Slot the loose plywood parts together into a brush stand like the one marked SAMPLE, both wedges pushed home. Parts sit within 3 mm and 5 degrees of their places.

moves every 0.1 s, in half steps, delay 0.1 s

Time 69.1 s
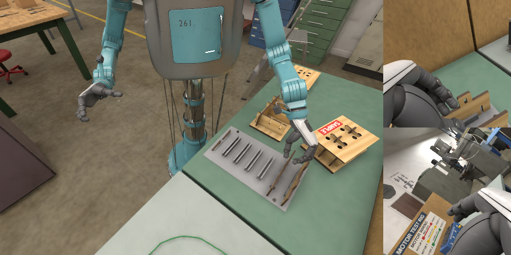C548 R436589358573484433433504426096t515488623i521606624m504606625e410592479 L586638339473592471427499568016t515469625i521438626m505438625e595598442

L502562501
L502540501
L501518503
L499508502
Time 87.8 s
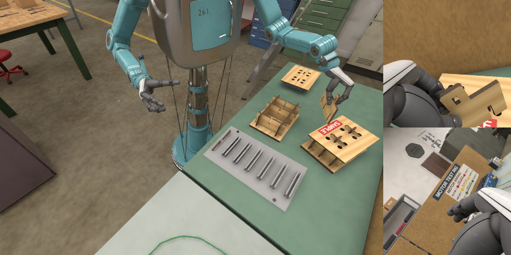C548 R485589370592484464464504407096t515488623i521606624m504606625e417592473 L644626396486591461406500535002t515463624i521446625m504445625e608592494

hold
L463500514502512501500
L425500529502524504500
L401500541502530504500
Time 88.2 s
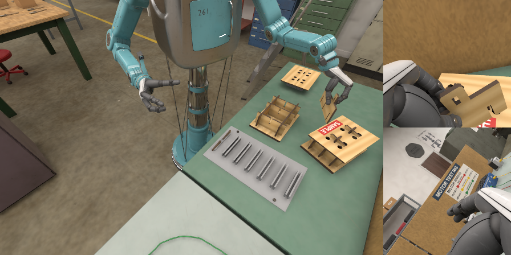C548 R485589370592484464464504407096t515488623i521606624m504606625e417592473 L641626397484591462408500538002t515463624i521446625m504445625e608593496

L390500545502532504500
L385502546500532503500
L389504549499530502500
L406518543500524500500e486512553
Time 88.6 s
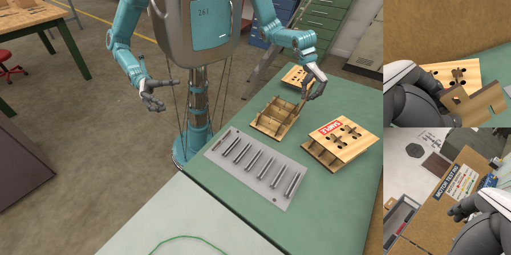C548 R485589370592484464464504407096t515488623i521606624m504606625e417592473 L618626406474591467418498557002t515463624i521446625m504445625e604598508

L428538532500518500500
L461552517500510500500
L485554506
L497542500
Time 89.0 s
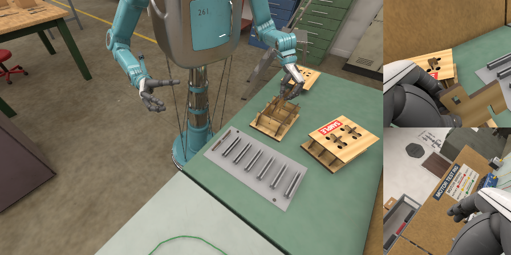C548 R485589370592484464464504407096t515488623i521606624m504606625e417592473 L603631413471591470426498567002t515463624i521446625m504445625e601600517

L500526500
L502512501
hold
hold
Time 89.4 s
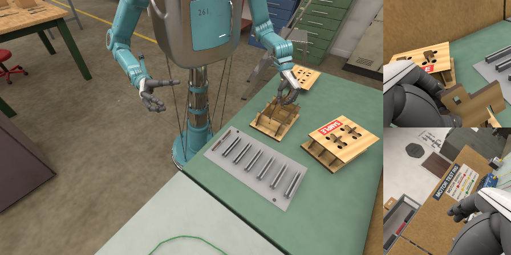C548 R485589370592484464464504407096t515488623i521606624m504606625e418592473 L603639413471591471426498568002t515463624i521446625m504445625e599601518

L500500500
hold
L498500499503500497500
L498498499506500492500t500492497i500504499m500504498
L497498497513500484500
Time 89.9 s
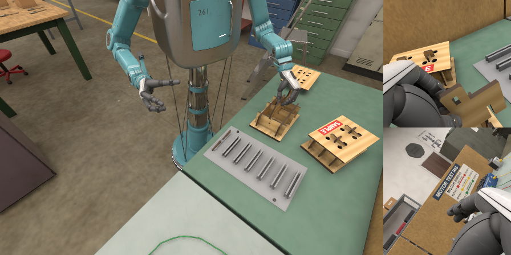C548 R485589370592484464464504407096t515488623i521606624m504606625e418592473 L603639413472592472426499568002t515463624i521446625m504445625e599601517

L497498497517498483500
L497498497515498484500
L498498499510500488500
L498498499505500494500
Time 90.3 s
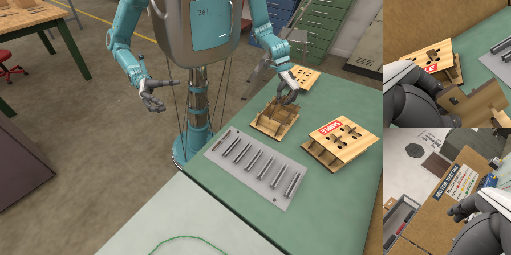C548 R485589370592484464464504407096t515488623i521606624m504606625e418592473 L603639413483597481426500567002t515463624i522446625m504445625e597602512

hold
hold
hold
L497502500503498493500
L496506499505496484500
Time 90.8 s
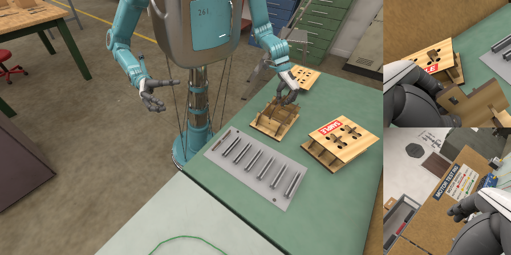C548 R485589370592484464464504407096t515488623i521606624m504606625e418592473 L603639413485597482426500567002t515463624i522446625m504445625e597602511

L496508499505498484500
L498510499503498490500
L500510500
L500510500
